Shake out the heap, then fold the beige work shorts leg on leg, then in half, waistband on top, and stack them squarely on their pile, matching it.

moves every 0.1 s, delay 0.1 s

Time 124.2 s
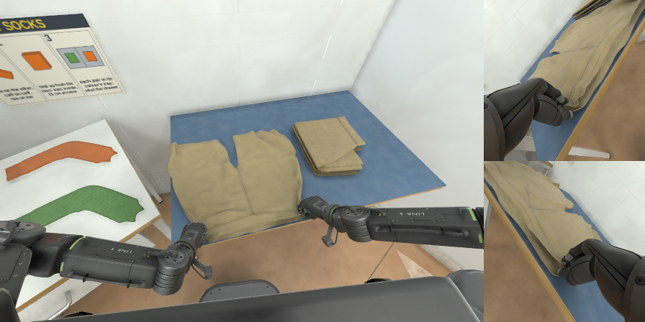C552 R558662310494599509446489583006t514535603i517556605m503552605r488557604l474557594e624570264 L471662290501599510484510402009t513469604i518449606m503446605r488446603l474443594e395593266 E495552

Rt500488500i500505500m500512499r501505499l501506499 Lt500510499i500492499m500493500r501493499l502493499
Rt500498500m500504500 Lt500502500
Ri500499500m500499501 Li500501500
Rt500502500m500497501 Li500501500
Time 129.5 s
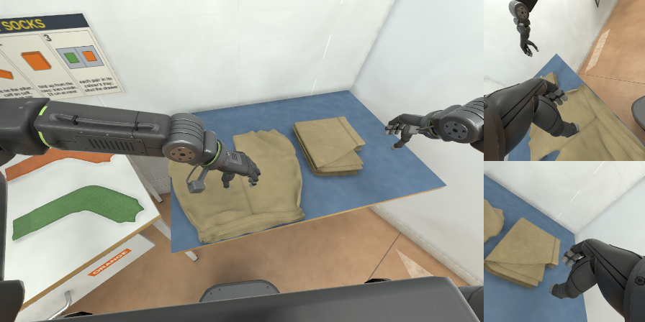C552 R616604345501600508516491598045t513510604i518568605m503568606r489568602l477570592e630554245 L502606308501600500402501481046t513490605i518432605m503432605r490431602l477430592e407545293 E495552

hold
hold
hold
hold
hold
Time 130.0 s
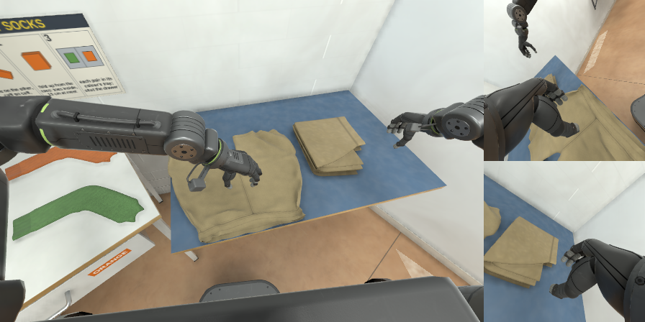C552 R617603346502600508517492598045t513510604i518568605m503568606r489568602l477570592e630554246 L502606308500600500401500483046t513490605i518432605m503432605r490431602l477430592e408545293 E495552

R498499499
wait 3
R499501498 L499501499
R499506498e500507501 L499506499e501504501
R499514499e500515501 L500514499e501512501
R499521499e500522501 L500522499e501521501
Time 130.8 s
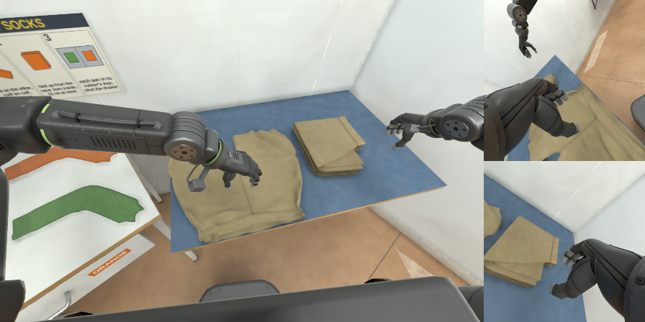C552 R617604345502600508517492598045t513510604i518568605m503568606r489568602l477570592e630554246 L502606308500600500401500483046t513490605i518432605m503432605r490431602l477430592e408545293 E495552

R499528499e500525501 L499529499e501527501
R499529499e500525501 L499530499e501528501
R499527499e500525501 L499528498e500527501
R499523499e500524501 L499523498e500525500
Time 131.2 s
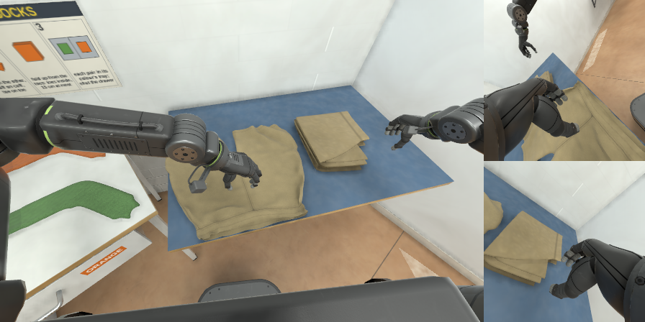C553 R617605345502600508517492598045t513510604i518568605m503568606r489568602l477570592e630553246 L503608308500600500402500483046t513490605i518432605m503432605r490431602l477430592e408544293 E495552

R499522499e500524501 L499522498e500524500
R499522499e500524501 L499523499e500524500
R499524499e500524501 L499525499e501525500
R499524499e500525501 L499525499e501525500
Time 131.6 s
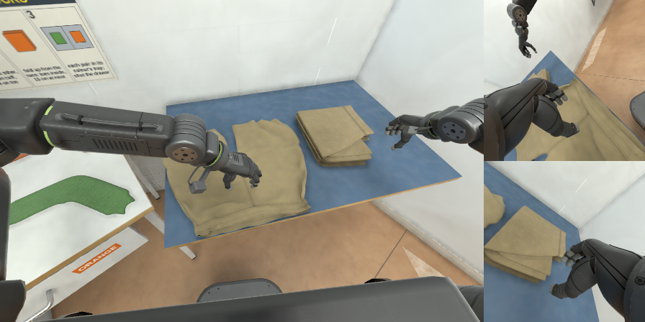C552 R617605346502600508517492598045t513510604i518568605m503568606r489568602l477570592e630555246 L502608308500600500401500483046t513490605i518432605m503432605r490431602l477430592e408546293 E495552

R499525499e500526501 L499525499e500526500
R499524499e500527500 L499524499e500526500
R499520499e500527500 L499521499e500524500
R499513499e500521500 L500514499e500518500
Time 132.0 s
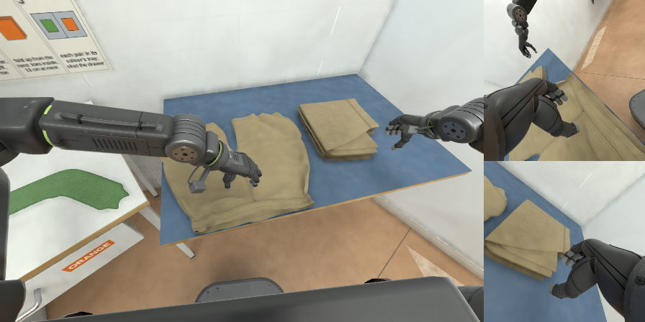C552 R617605346502600508517492598045t513510604i518568605m503568606r489568602l477570592e630554246 L502607308500600500401500483046t513490605i518432605m503432605r490431602l477430592e408545293 E495552

hold
hold
hold
hold
L499500499 B501500506
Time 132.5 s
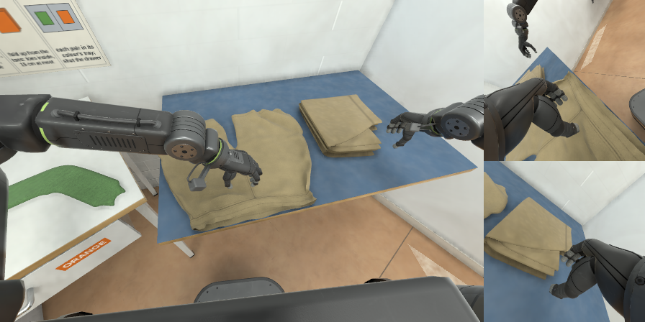C553 R617603346502600508517492598045t513510604i518568605m503568606r489568602l477570592e630554246 L503606308500600500401500483046t513490605i518432605m503432605r490431602l477430592e408544293 E495552

B502499516
B504498529
B506498541
B507498551
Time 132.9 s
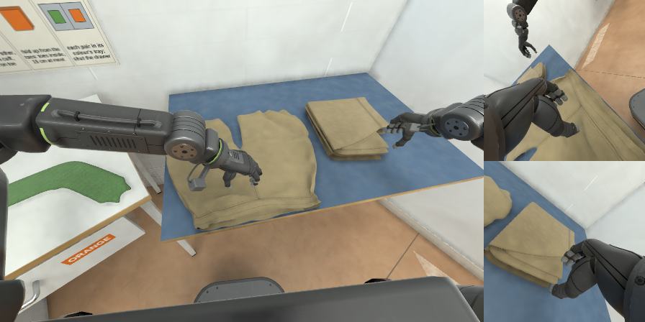C552 R617603346502600508517492598045t513510604i518568605m503568606r489568602l477570592e630554246 L503606308500600500401500483046t513490605i518432605m503432605r490431602l477430592e408545293 E495552

B508497559
B510497566
B511497572
B511497575
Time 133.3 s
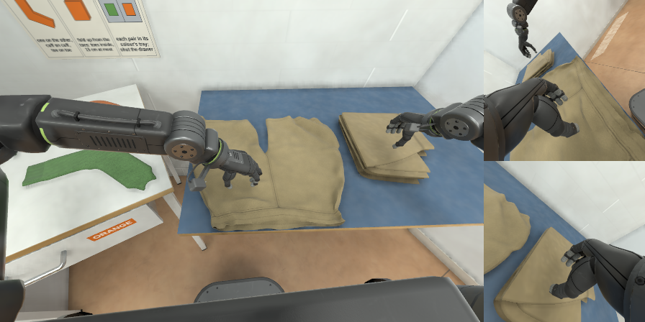C552 R617603346502600508517492598045t513510604i518568605m503568606r489568602l477570592e630554246 L502606308500600500402500483046t513490605i518432605m503432605r490431602l477430592e408545293 E495552

B511497575
B510497573
B509497569
B509497563
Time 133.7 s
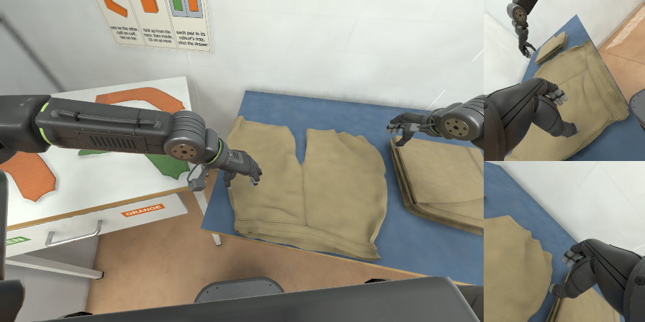C553 R617603346502600508517492598045t513510604i518568605m503568606r489568602l477570592e630554246 L503606308500600500402500483046t513490605i518432605m503432605r490431602l477430592e408545293 E495552

B508497555
B507498546
B505498535
R499499498 B503499523
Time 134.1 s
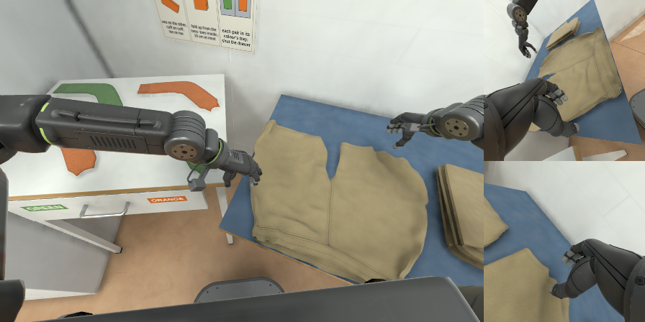C553 R617603346502600508517492598045t513510604i518568605m503568606r489568602l477570592e630554248 L503606308500600500401500483046t513490605i518432605m503432605r490431602l477430592e407545292 E495552

B501500511
hold
hold
hold
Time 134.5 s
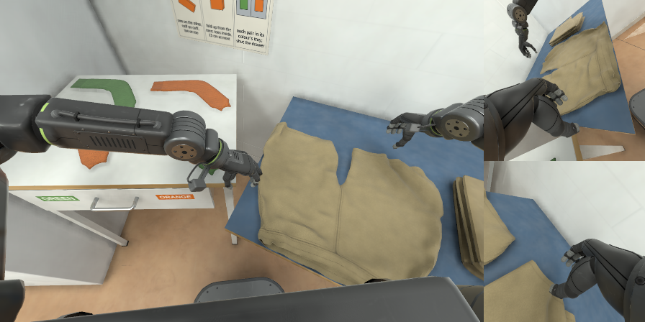C552 R617603345502600508517492598045t513510604i518568605m503568606r489568602l477570592e631554246 L503606308500600500401500483046t513490605i518432605m503432605r490431602l477430592e408545293 E495552

hold
hold
hold
E494500
E473502
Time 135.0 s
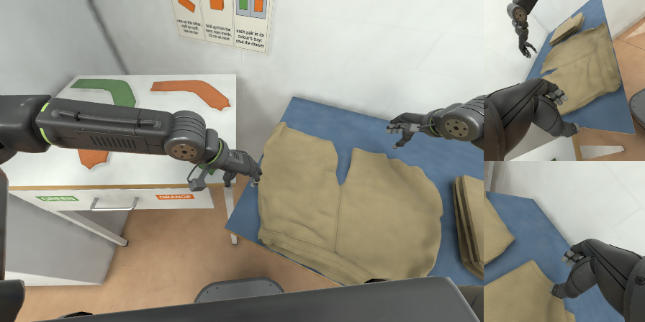C552 R617604346502600508517492598045t513510604i518568605m503568606r489568602l477570592e631554246 L503606308500600500401500483046t513490605i518432605m503432605r490431602l477430592e408545293 E495552

E442504
E413505
E399506
E405506
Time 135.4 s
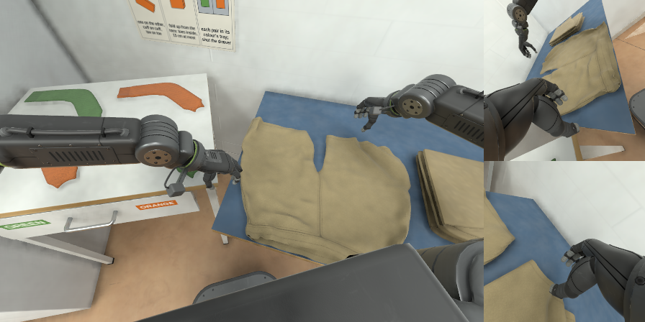C553 R591603366500600508497492600045t513510604i518568605m503568605r489568602l477570592e624554271 L487606307500600500407500463046t513490605i518432605m503432605r490431602l477430592e397544273 E483553

E432504
hold
hold
hold
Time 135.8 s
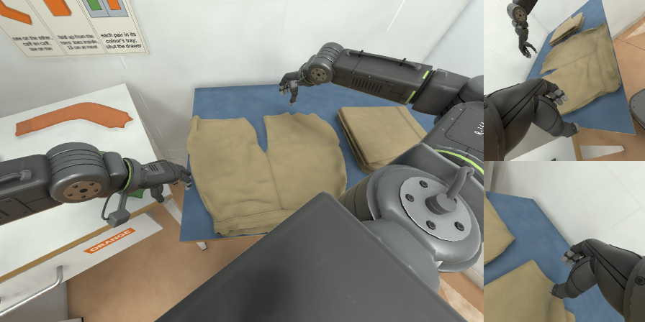C554 R541603388497600508464492593045t513510604i518568605m503568606r489568602l477570592e603554310 L462605297500600500424500435046t513490605i518432605m503432605r490431602l477430592e388544236 E464554

hold
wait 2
R501499499
R504499499
R509499500500499500500 L501499498500501500500
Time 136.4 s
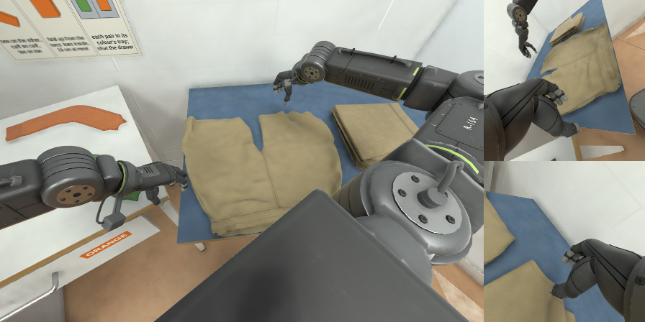C554 R538603389497600508463492592045t513510604i518568605m503568606r489568602l477570592e602554311 L461605297500600500425500433046t513490605i518432605m503432605r490431602l477430592e388544234 E463554

R517500502 L502499498500502500500
R526501503499498500500 L503499498500503500500
R535503505499497499500 L505500497500504500500
R542504506499496499500 L508500496500505500500
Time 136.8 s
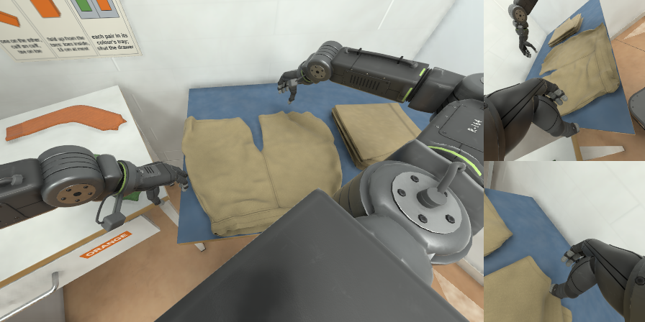C554 R544603390497600507461492592045t513510604i518568605m503568606r489568602l477570592e604554309 L461605296500600500424500435046t513490605i518432605m503432605r490431602l477430592e388544234 E463554

R544507507499496499500 L510500495500505500500
R543509506499496499500 L511500495500505500500
R539511505499495499500 L513499495500505500500
R536513505499495499500 L514499495500505500500
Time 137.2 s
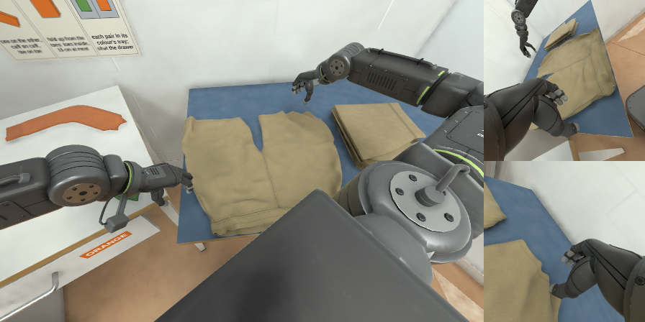C554 R558606392498600505457494590045t513510604i518568605m503568606r489568602l477570592e607554305 L464605295500600500420500439046t513490605i518432605m503432605r490431602l477430592e389544236 E463554

R531514504499496499500 L516500495500506500500
R527515503499496499500 L516500494500506500500
R521517502499496499500 L517501494500506500500
R517518501499496500500 L518502493501506500500
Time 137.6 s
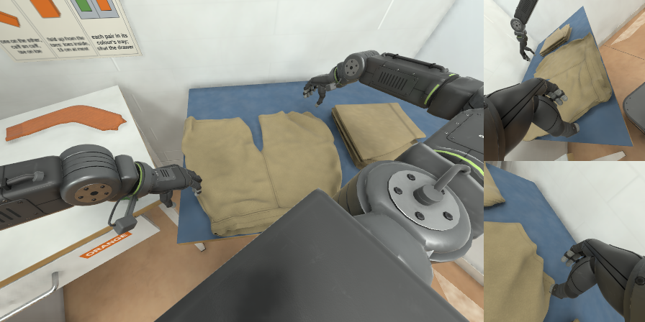C554 R570611394498600504452496587045t513510604i518568605m503568606r489568602l477570592e607554304 L470605294500600500416500445046t513490605i518432605m503432605r490431602l477430592e391544240 E463554

R514522501500497500500 L521507493501507500500
R512525500500497500500 L523512493500508500500
R509525500 L523514493500508500500
R506521500 L520514494500506499500e511506516
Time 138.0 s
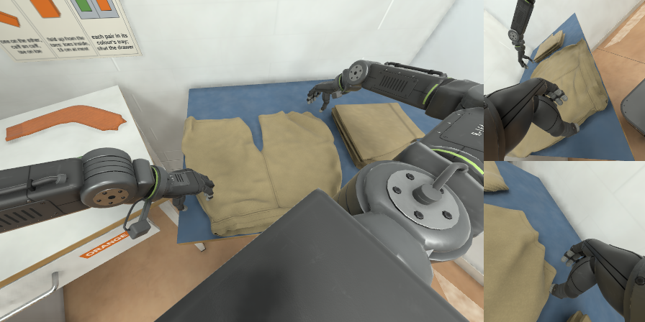C554 R575619395498600503448496585045t513510604i518568605m503568606r489568602l477570592e606555305 L477608292500600500412500452046t513490605i518432605m503432605r490431602l477430592e394546245 E463554

R503515499501499499500 L514510495500504499500e508506511
R501510498 L509507496500503500500e507504509
Re497503503
R500501499500500500500 L502501498
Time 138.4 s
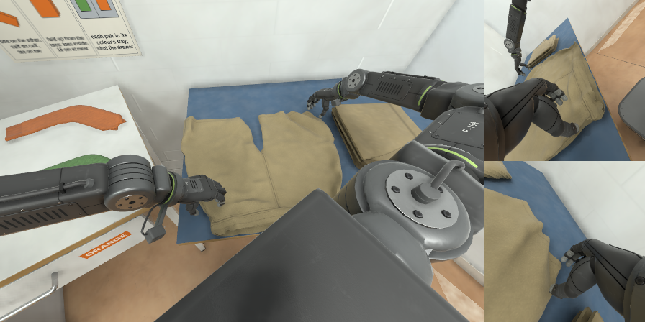C554 R577625395498600503446496584045t513510604i518568605m503568606r489568602l477570592e605555307 L482612291500600500409500458046t513490605i518432605m503432605r490431602l477430592e397548249 E463554

hold
hold
hold
R499499498
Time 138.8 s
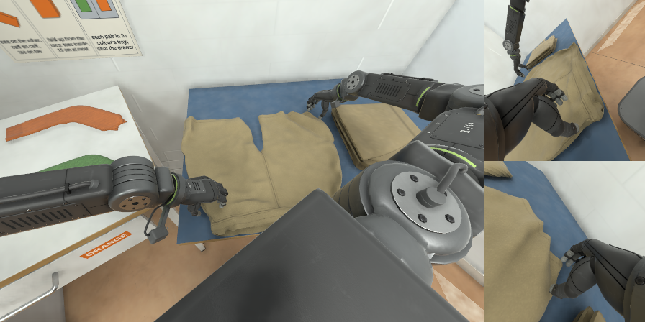C554 R577626395498600503446496584045t513510604i518568605m503568606r489568602l477570592e605556307 L483612290500600500409500458046t513490605i518432605m503432605r490431602l477430592e397549249 E463554

R499501498
R499503498
R500504499
R500504499
R500504499
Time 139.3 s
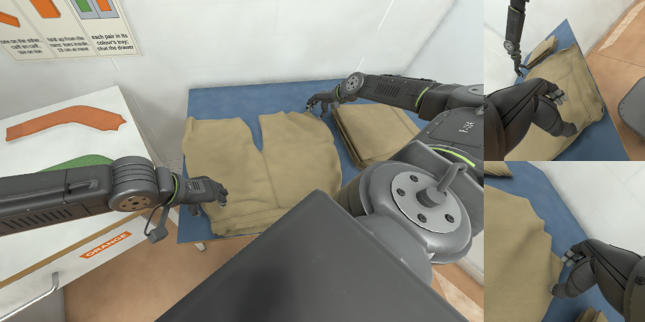C554 R577627395498600503446496584045t513510604i518568605m503568606r489568602l477570592e605556307 L483612290500600500409500458046t513490605i518432605m503432605r490431602l477430592e397549249 E463554

R500505498
R500505498
R500505498
R500505499
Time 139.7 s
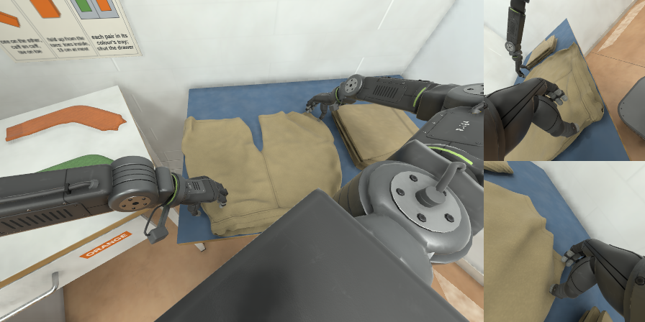C554 R577630395498600503446496584045t513510604i518568605m503568606r489568602l477570592e604556308 L483612290500600500409500458046t513490605i518432605m503432605r490431602l477430592e397549249 E463554

R500505499
R499505498
R499505498
R500499499
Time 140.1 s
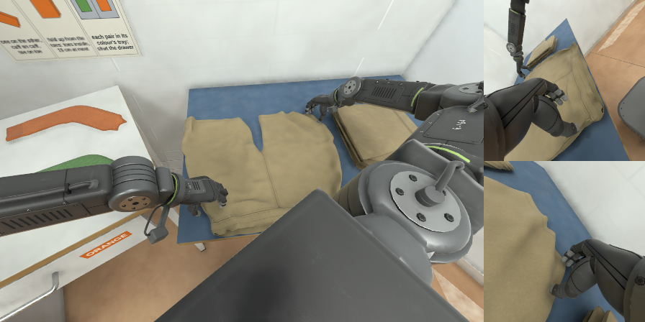C554 R577631395498600503446496584045t513510604i518568605m503568605r489568602l477570592e604556309 L483612291500600500409500458046t513490605i518432605m503432605r490431602l477430592e397549250 E463554

R500498499
hold
Rt500500501
hold
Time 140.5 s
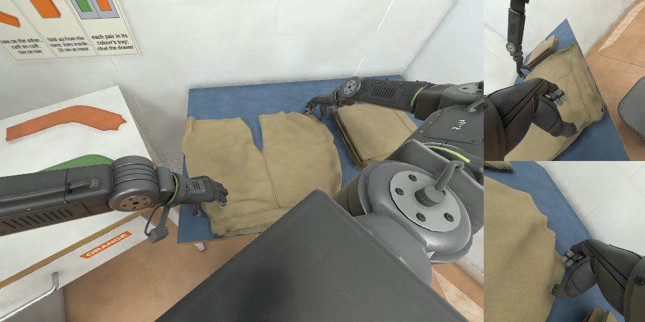C554 R577631395498600503446497584045t513510604i518568605m503568605r489568602l477570592e604556309 L483612291500600500409500458046t513490605i518432605m503432605r490431602l477430592e398549250 E463554

hold
hold
R501500499
R503500500500501500500
R506500502500503500500
